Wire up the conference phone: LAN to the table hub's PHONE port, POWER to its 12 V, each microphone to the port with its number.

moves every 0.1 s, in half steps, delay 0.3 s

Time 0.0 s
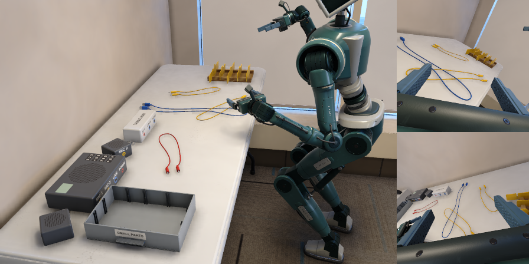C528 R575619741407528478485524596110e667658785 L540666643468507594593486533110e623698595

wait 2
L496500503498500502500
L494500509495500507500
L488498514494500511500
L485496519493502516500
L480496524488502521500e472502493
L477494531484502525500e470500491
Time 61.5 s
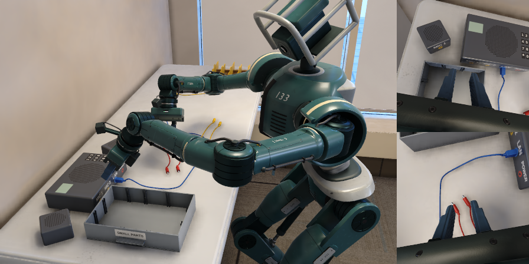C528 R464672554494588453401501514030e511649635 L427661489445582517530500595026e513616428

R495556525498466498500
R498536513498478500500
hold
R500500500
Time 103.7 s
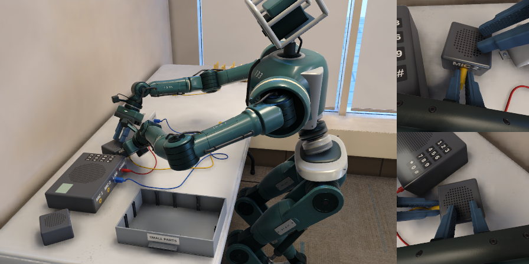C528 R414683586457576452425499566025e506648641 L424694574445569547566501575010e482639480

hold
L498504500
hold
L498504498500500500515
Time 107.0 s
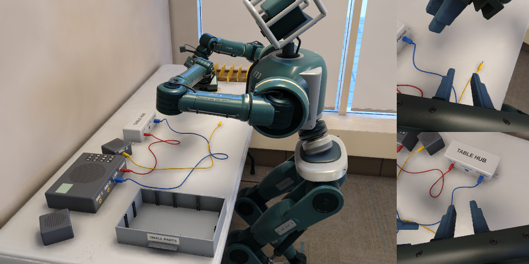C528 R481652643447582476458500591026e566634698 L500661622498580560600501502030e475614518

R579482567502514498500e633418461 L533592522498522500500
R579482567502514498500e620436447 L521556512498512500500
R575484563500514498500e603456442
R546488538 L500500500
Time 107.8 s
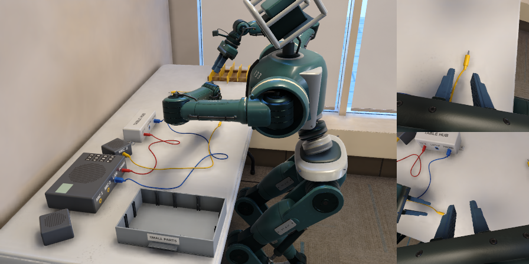C528 R513645670444582487478500598026e617607686 L513688631512582556597501478030e478630531

hold
L502498500
hold
L502498502
hold
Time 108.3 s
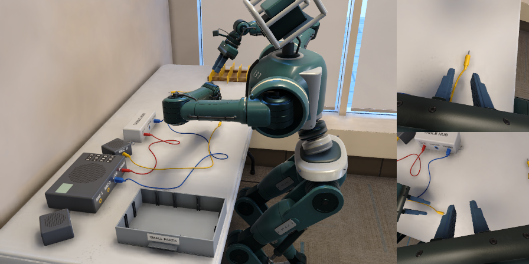C528 R513645670445582487478500598026e618607686 L513688631512582556598500478030e478630531

hold
hold
L507512515500502500495
L512526532500504500500
R500500500 L513532538500504500500
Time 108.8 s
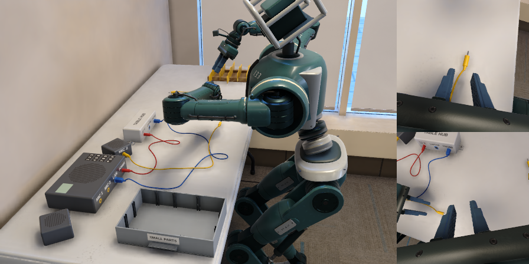C528 R513645670445582487478500598026e617607686 L514688631512582556598500478030e478629532

L512532534
L511530526500502500500
L507528517
L501520508
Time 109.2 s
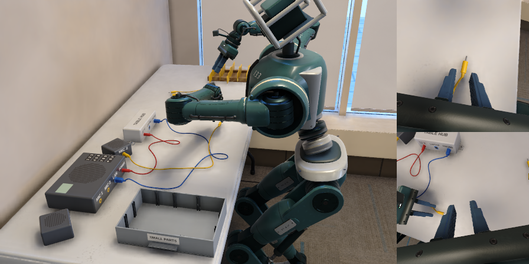C528 R513645670445582487478500598026e617607686 L516693637514582555597500475025e481634539

L500514502
L500506500
hold
hold
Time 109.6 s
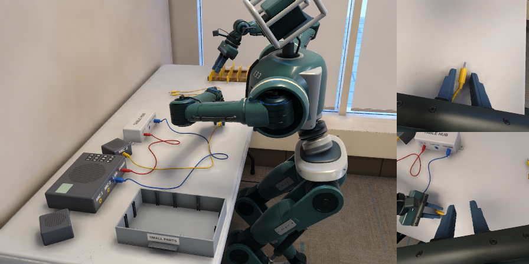C528 R513645670445582487478500598026e617607686 L517699640514582555597500475025e482637542

L500504500500500500475
hold
hold
hold
hold
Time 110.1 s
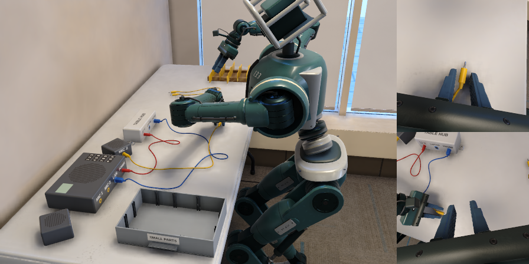C528 R513645670445582487478500598026e617607686 L517699640514582555597500475020e482637541

hold
L500482500
L500446500
L500412500
L500398500
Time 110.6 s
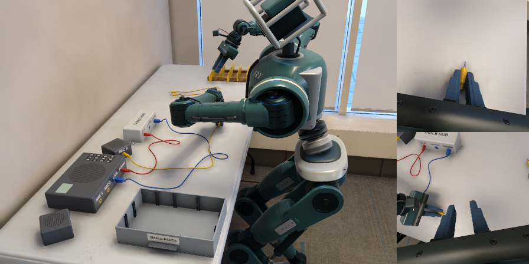C528 R513645670445582487478500598026e617607686 L517699640514582555597500475010e482636541

L502394500
L502396502e500438500
Re500500500 L502420502
L502462500
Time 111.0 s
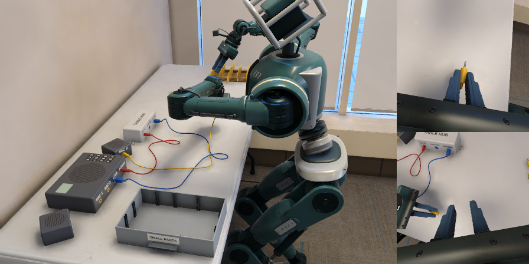C528 R513645670445582487478500598026e617607686 L517682640514582555597501475010e481628541

L500492500
hold
hold
hold
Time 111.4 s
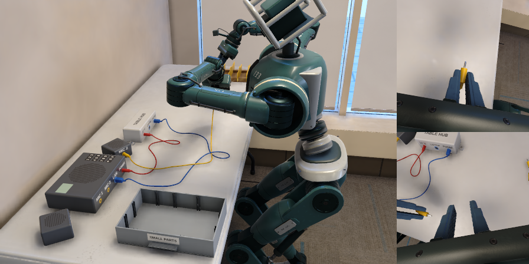C528 R513645670445582487478500598026e617607686 L517666640514582555597500475010e481618540

B500503504
B499508511
L500500498 B497514520
B496520528
B496526535
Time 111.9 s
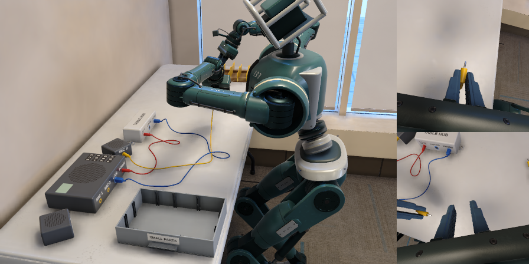C528 R512645669445582487477500597026e616607685 L517666639513582555597500476010e481618538

B495530541
B494532545
B494533547
B494534548
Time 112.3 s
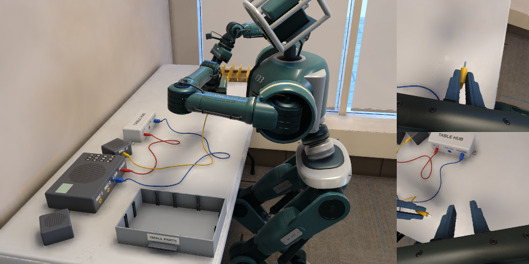C528 R502645653446582482468500595026e602607677 L509666624508582556599500485010e484618517

B494533546
B494531543
B494527538
B496522532
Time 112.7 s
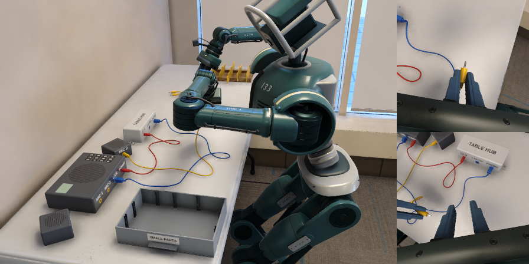C528 R491645629449582475456500590026e589607668 L502666601501582557600500498010e489618495

B497517525
B498511516
B499505507
hold
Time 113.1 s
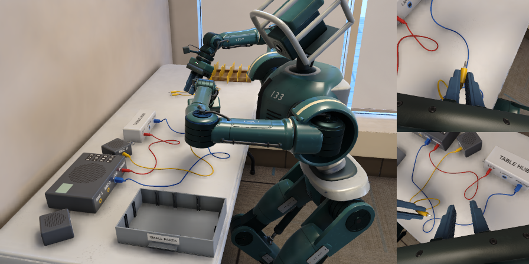C528 R483645604453582469445500584026e575607655 L498666578494582557599500511010e499618470

hold
hold
hold
R466512472500498500500 L473508473500486500500
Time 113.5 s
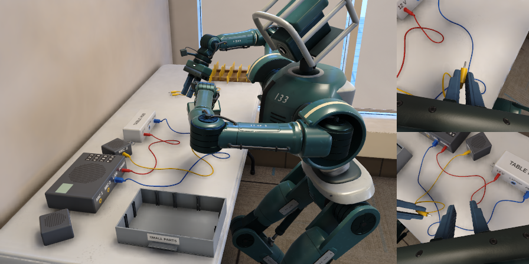C528 R482645600453582468443500582026e574607653 L497666574492582556599500513010e500618468

R433526443500494500500 L443516445500470500500
R418532430498492500500 L431520434500464500500
R421530433498494502500 L435518435500466500500
R422528433500494502500 L435516435500466500500
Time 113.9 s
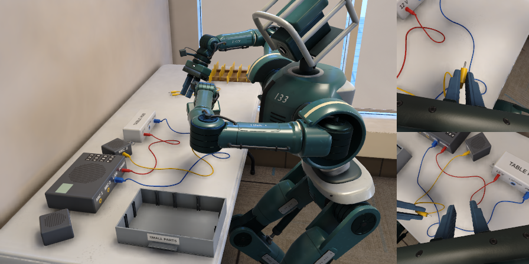C528 R477647596454582467442500582026e561611655 L493667570488582556598501520010e500618463

R420530431500494502500 L435518435500464500500
R421530433498494502500e391572449 L435518435498464500500
R421530433498494502500e404556445 L435518433498466500500
R421528433500492502500 L435518433500466500500
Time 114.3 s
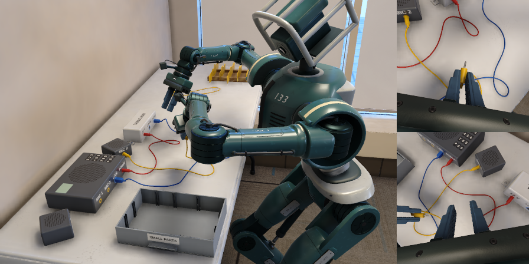C528 R462653583455582464438500578026e539625653 L480671558476582552591500542010e501619454

R422530433500492502500 L435518435500464500500
R422530433500494502500 L435518433500464500500
R421530433500494502500 L437518432500466500500
R421528435498492502500 L439518432498466500500e507502480
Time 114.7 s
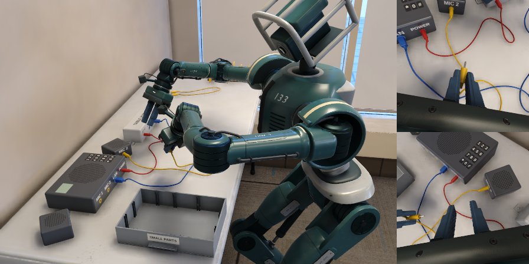C528 R444659568457582461434501575026e517639641 L466675543463582543576501565010e503620446

R421530435498492502500 L437518432498464502500e504504487
R421528435500494502500 L437516434500464502500e502506491
R421528433500494502500 L439522434500466500500
R421530433498492502500 L446536439500466500500
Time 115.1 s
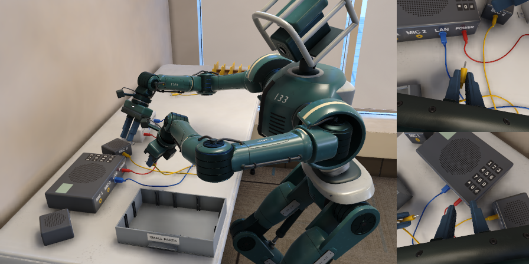C528 R427666553459581459430501571026e501646625 L452679528453582531556501583010e504622441

R426526441498494502500 L456546449500468500500
R455516466500496502500 L476532472500480500500
R484504491
hold
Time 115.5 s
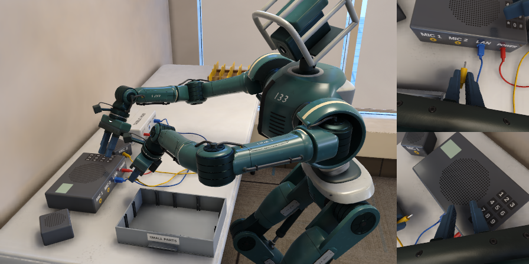C528 R409672538461581456426501567026e490646605 L438684514446582518532501595010e504625440

hold
hold
hold
R498498502 L500500502
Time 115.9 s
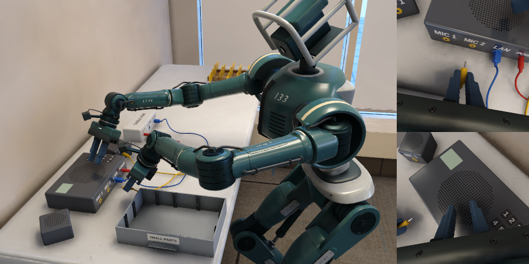C528 R403674534461581455425500566026e488645597 L435688511444582513524501597010e504627441

L498500502
R498500502
hold
hold
hold
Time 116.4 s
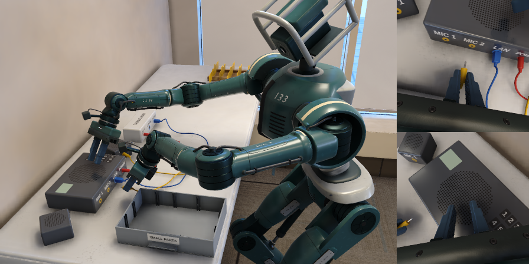C528 R403674534461581455425500566026e488645597 L435688511444582513524501597010e504627441

R500522510500502500500 L485510509
R499542516 L471522518
R501542514500502500500 L465526521500502500500
R503530506 L468524516
R507532503 L479514510
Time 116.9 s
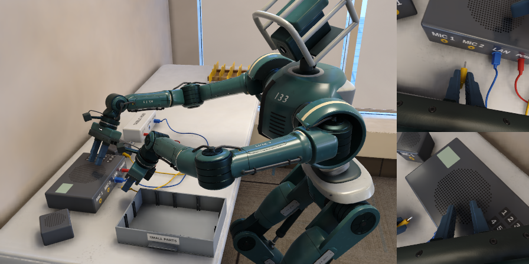C528 R403678536461581456425500566026e488646598 L433690512445582513524501597010e504628442

R509542502
R509546502
hold
hold
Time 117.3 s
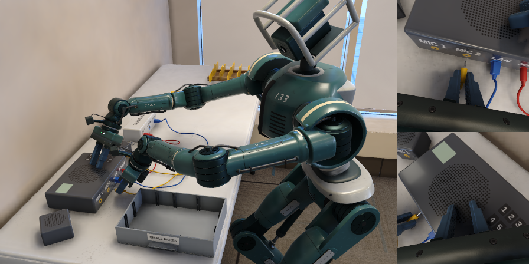C528 R403680537458578454426500567025e490648600 L428694515444582513525501597010e502631449

hold
hold
L496504499
L494506499
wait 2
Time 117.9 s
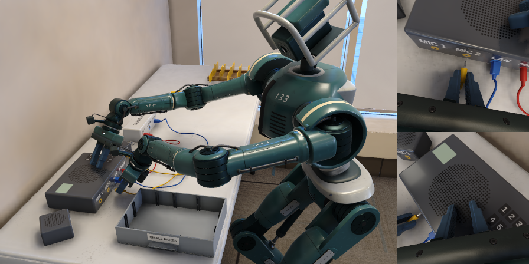C528 R403680537458578453426500567025e490649600 L428694515444582513525501597010e502631449

hold
L490502502
L482502503
L479502506500500500500
L479502506500500502500
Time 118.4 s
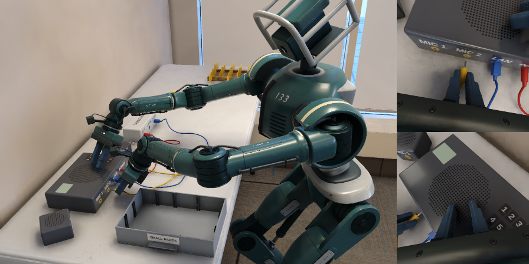C528 R403680537458578453426500567025e490649600 L427694515444582513525501597010e502632450

hold
L492500501
hold
hold
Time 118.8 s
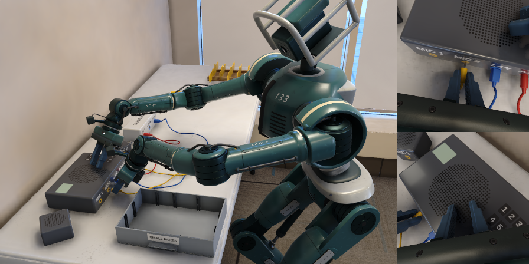C528 R403680537458578453426500567025e490649600 L424694516444582513525501597010e502632453

L486500503
L480500504
L476500504
L476500504
L478502504
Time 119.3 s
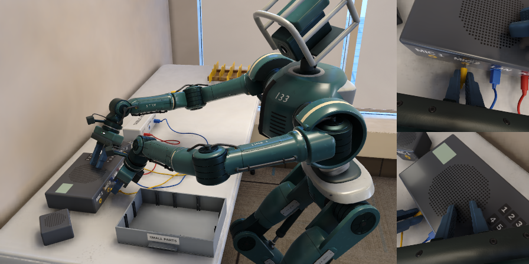C528 R403680537458578453426500567025e490649600 L423694516444582513524501597010e502632453

L486502503501500504500
L494502499
L500502498500500502500
L502502498
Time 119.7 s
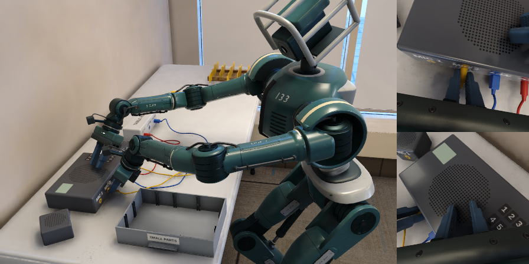C528 R403680537457578454426500567025e490649600 L421694517445582513524501597010e501633456

hold
hold
L502502500500500498515
hold
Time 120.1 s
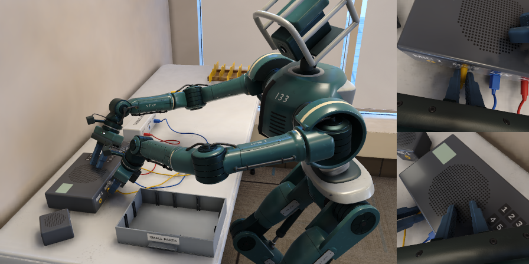C528 R403680537458578453426500567025e490649600 L421694517444582513525501597010e501633455

hold
L498502498
R507542503 L498500498
R507524503 L504478499
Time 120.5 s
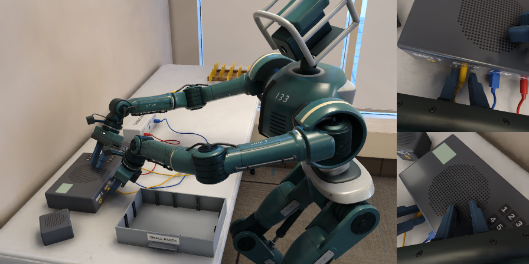C528 R403680537458578453426500567025e490649600 L422694517444582513525501597025e501633455

R505502503 L512452498
R504478501 L520424496
R500452500 L524408496
R498428498 L518400497e505442481
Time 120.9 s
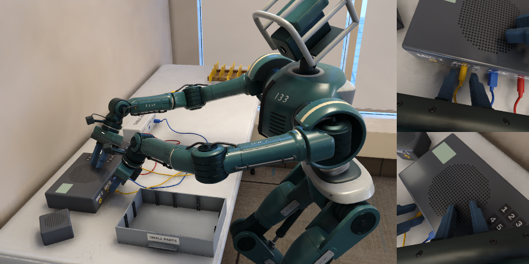C528 R403680537459579454426500567026e490648600 L422690516444582513525501597025e501631454

R500428498 L510410498e506444489
R500454498 L504444501
R500486500 L502482500
hold
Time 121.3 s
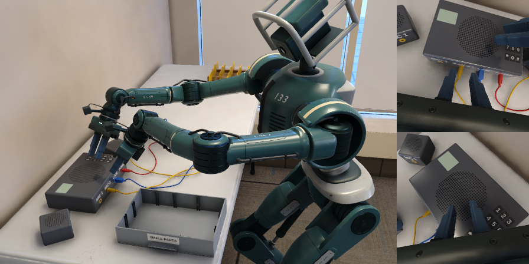C528 R403667537460580456426500567026e487642599 L427668515444582513524501597025e502617448

hold
R500500500
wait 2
R500502498 L502502502
hold
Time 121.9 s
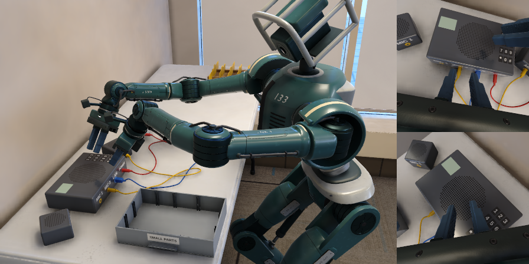C528 R403665537460580456426500567026e487641599 L427665515444582513524501597025e503616448

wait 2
B500499500
B499496499
B499493497
L500500500 B498489496
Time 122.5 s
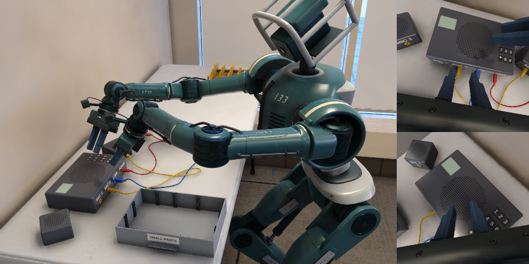C528 R403665537460580456426500567026e487641599 L427666515444582513524501597025e503616448

B497486496
B496482495
B496479493
B495476492
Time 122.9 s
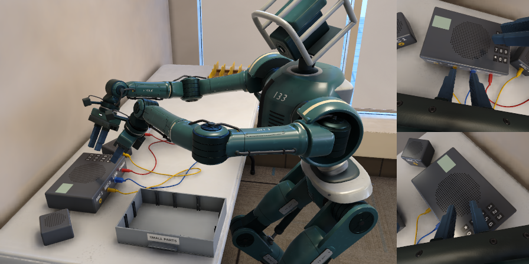C528 R404665543460581456426500568026e488641605 L427666521445582513525501597025e502616453

B495473491
B494471491
B494469490
B493467489
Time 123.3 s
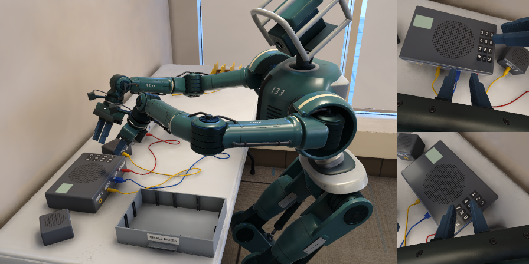C528 R404665556459581457428500569026e489641614 L427666534445582515527501596025e501616462

B493465489
B493463489
B492462488
B492462488
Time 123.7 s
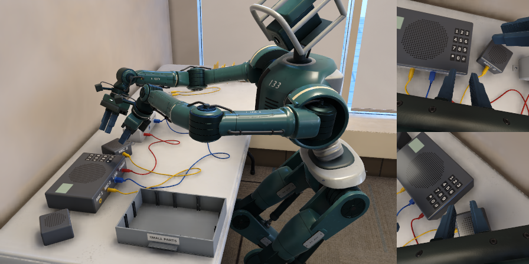C528 R407665578458580458430500572026e494641635 L429666556445582516531501595025e500616483

B492462488
B492463488
B492463488
B493464488
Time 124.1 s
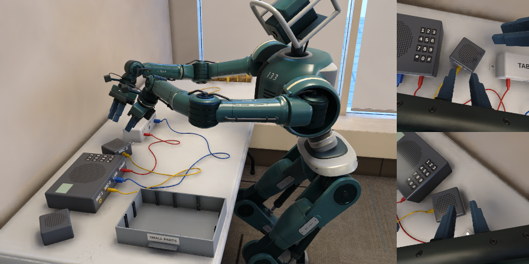C528 R409665599456580460433500574026e498641651 L431666576446582518534501594025e499616498

B493465488
B493466489
B494468490
B494470491
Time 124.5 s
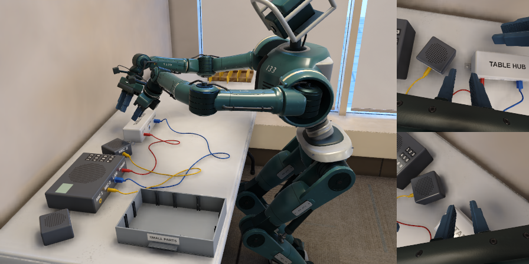C528 R413665625455580462436500577026e505641675 L434666600447582520538501593025e499616523

B494472491
B495475492
B496479493
B497482494
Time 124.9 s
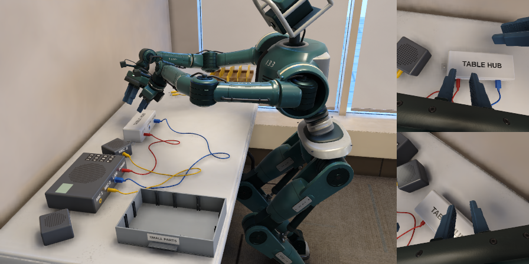C528 R417665643454580463438500578026e510641691 L437666618447582522540501592025e500616539

B497485495
B497488496
B498492497
B499496499
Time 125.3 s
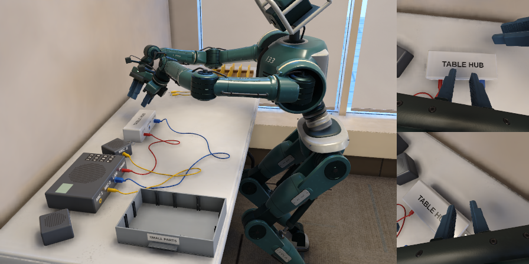C528 R419665654453580464439500580026e513641699 L439666629448582523542501591025e500616547

B500498500
B500497499
B500494498
B500489497
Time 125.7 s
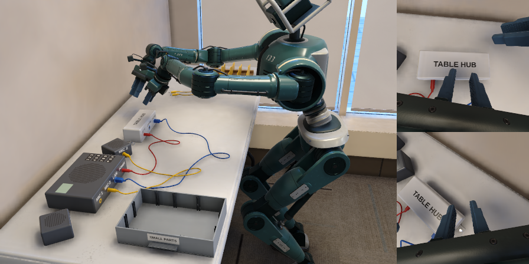C528 R421665658453580464440500580026e515641703 L440666633448582523542501591025e501616552

B500485496
B500482494
B500480493
B500476493
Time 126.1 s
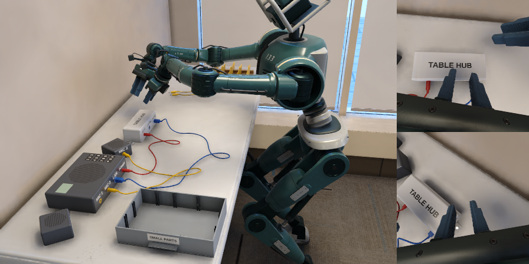C528 R421665664452581465441500580026e516641708 L440666638448582524543501590025e500616557

B500473492
B499471491
B499469490
B499467490
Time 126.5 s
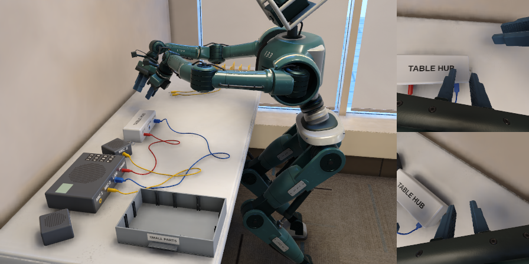C528 R423665678452580466442500582026e518641721 L441666652449582525545501589025e500616569

B500465490
B500464489
B499463488
B499462488
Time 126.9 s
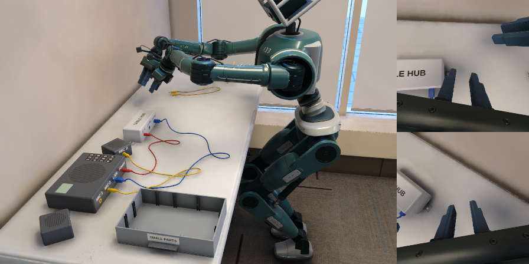C528 R426665698451580467445500584026e523641737 L443666671450582526548501588025e499616587

B499461488
B500462489
B500463489
B499464489
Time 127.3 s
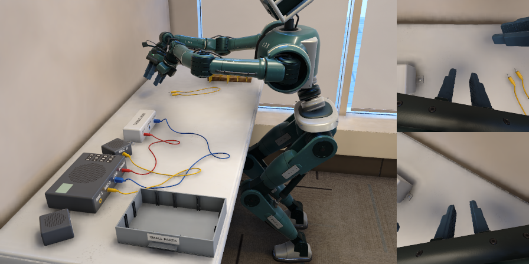C528 R430665718449580469448500585026e527641752 L446666691450582528551501586025e499616602

B499465489
B500466489
B500468490
B499471491
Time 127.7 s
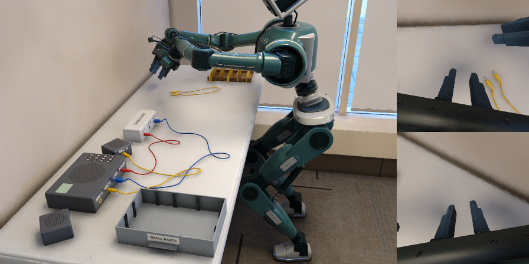C528 R434665740448580471451500587026e533641770 L450666712451582530554501584025e500616622

B499473492
B500476493
B500478493
B500482494
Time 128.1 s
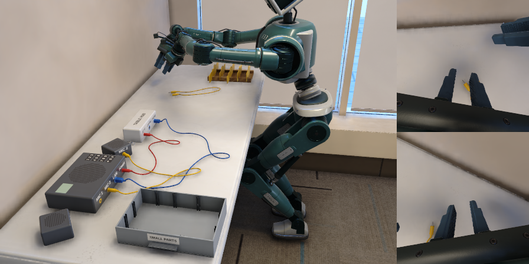C528 R439665758448580472453500588026e538641786 L454666730452582531556501583025e501616639

B500485496
B500489497
B500492497
hold
